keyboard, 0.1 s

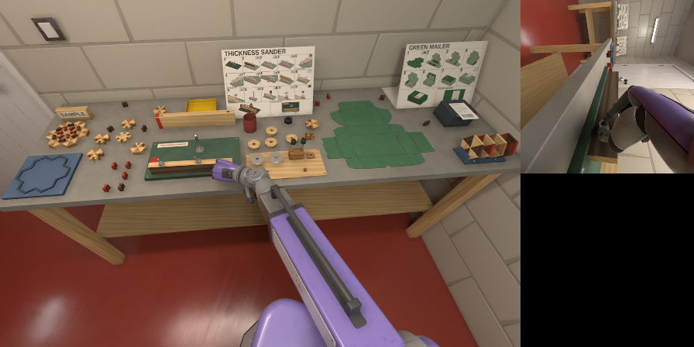R -151 737 575, -20 63 75, -98 -20 -9, 0, tips 14 35 121, 16 60 122, 7 31 72, -8 28 66, -17 30 58. Base. Camera 781, 0 80 60, 100 0 0

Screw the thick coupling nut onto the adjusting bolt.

> r1 w1 i1 l7 middle 0 1 -2
